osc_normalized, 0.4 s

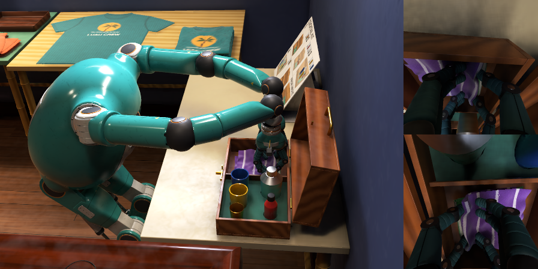R 645 -186 844, 0 -5 -100, -100 -1 0, 16, tips 0 -18 145, 12 16 146, -12 16 146. L 647 -99 838, 1 -27 -96, 100 1 0, 16, tips 0 17 145, 12 -16 146, -12 -16 146. Base. Camera 640 -1384 1825, -14 81 -57, 99 13 -6

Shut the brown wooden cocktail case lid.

[-0.001, 0.000, 0.020, 0.000, 0.000, 0.000, 0.64, 0.000, 0.008, -0.004, 0.000, 0.000, 0.000, 0.000, -0.008, 0.002, -0.004, -0.004, 0.022, 0.000, 0.000, 0.000, 0.65, 0.000, -0.007, -0.001, 0.000, 0.006, -0.001, 0.000, 0.009, 0.002, 0.000, 0.000, 0.000]
